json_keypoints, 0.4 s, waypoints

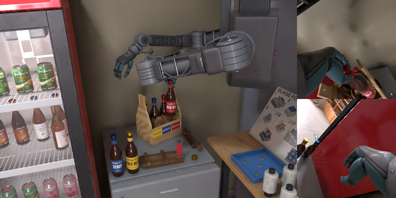R 636 -20 417, 29 11 -95, 28 94 19, 33, tips 15 22 124, 24 71 126, 6 71 126, -10 40 66. L 429 -199 335, 15 -8 -99, -84 51 -17, 17, tips 15 -29 124, 24 -61 125, 7 -60 125, -10 -42 56. Base. Camera -74 1145 843, 40 -83 -39, -91 -41 -6
{"right": {"points": [601.4, -33.3, 530.9, 628.2, -45.2, 411.5, 643.1, 5.1, 421.8], "thumb": [14.6, 22.3, 124.0], "index": [23.7, 70.7, 125.7], "middle": [6.0, 70.9, 125.6], "ring": [-9.9, 40.0, 66.2]}, "left": {"points": [410.6, -189.1, 453.4, 413.0, -189.3, 332.0, 444.1, -208.1, 338.3], "thumb": [14.8, -28.9, 124.3], "index": [23.7, -61.3, 124.8], "middle": [6.6, -60.4, 125.4], "ring": [-10.0, -42.3, 55.8]}, "base": [0.0, 0.0, 0.000]}

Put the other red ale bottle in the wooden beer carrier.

{"right": {"points": [601.7, -33.5, 531.2, 628.5, -45.7, 411.7, 643.5, 5.3, 422.2], "thumb": [14.4, 21.4, 124.4], "index": [23.4, 71.5, 125.7], "middle": [5.9, 71.7, 125.6], "ring": [-9.9, 40.7, 65.7]}, "left": {"points": [411.5, -191.0, 397.8, 420.2, -194.9, 277.7, 439.0, -206.2, 281.5], "thumb": [16.2, -49.5, 117.4], "index": [22.2, -53.8, 122.5], "middle": [5.8, -51.5, 121.6], "ring": [-10.0, -42.4, 55.8]}}
